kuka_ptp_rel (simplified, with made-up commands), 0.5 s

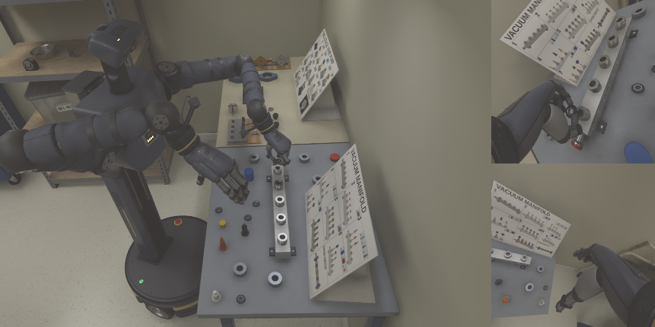R joints -18 136 37 96 114 -63 34, 536 -290 434, 0 0 -100, 100 0 0, 96, tips 15 -12 123, 21 106 124, 4 106 125, -13 107 122, -28 104 102. L joints 77 51 -87 115 52 -63 53, 536 154 100, -1 0 -100, -95 31 1, 11, tips 17 -28 107, 18 -65 107, 6 -44 69, -10 -41 61, -21 -40 55. Torso joints 710. Base. Camera 833 -791 1062, -30 65 -69, 93 35 -7

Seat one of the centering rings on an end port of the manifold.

R: PTP_REL {A1 0.00, A2 -0.16, A3 -0.20, A4 0.52, A5 -0.32, A6 0.35, A7 0.35}
L: PTP_REL {A1 -0.74, A2 -3.41, A3 -2.44, A4 -3.38, A5 0.17, A6 -1.35, A7 -0.29}
L: GRIP(9.1)
SET_torso({t1 3.1})
